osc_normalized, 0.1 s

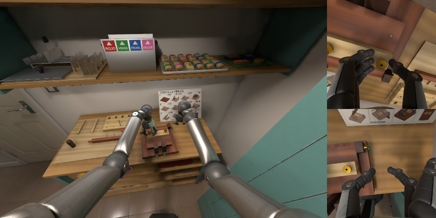R 700 -133 173, 30 -4 -95, 14 -99 8, 27, tips 0 -23 145, 23 101 130, 0 22 147, -23 101 131. L 653 108 112, -2 1 -100, -40 92 1, 34, tips 0 26 145, 23 -25 147, 0 -25 147, -23 -25 147. Base. Head 0 41. Camera 141 0 811, 75 0 -66, 0 -100 0

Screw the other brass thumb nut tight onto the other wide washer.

[0.000, 0.000, 0.000, 0.000, 0.000, 0.000, 0.57, 0.000, 0.000, 0.000, 0.000, 0.000, 0.000, 0.000, 0.000, 0.000, 0.000, 0.000, 0.000, 0.007, -0.008, 0.000, 0.004, -0.004, 0.333, 0.47, 0.000, 0.000, 0.000, 0.000, 0.000, 0.000, 0.000, 0.000, 0.000, 0.000, 0.000, 0.000, 0.000, 0.000, 0.000, 0.000, 0.000]
